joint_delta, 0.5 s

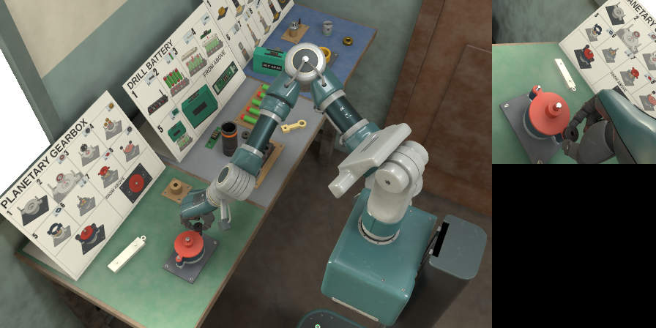R joints 111 28 -118 122 -123 55 -96, 477 40 86, 0 0 -100, 91 42 0, 9, tips 14 29 124, 15 63 125, 7 43 68, -10 40 60, -20 39 54. Torso joints 667. Base. Camera 39 548 1265, 29 -51 -81, -88 -47 -2

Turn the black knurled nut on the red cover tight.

R467333559405650870993491t504525491i505474489m500500496r499502496l500501497 B500500500
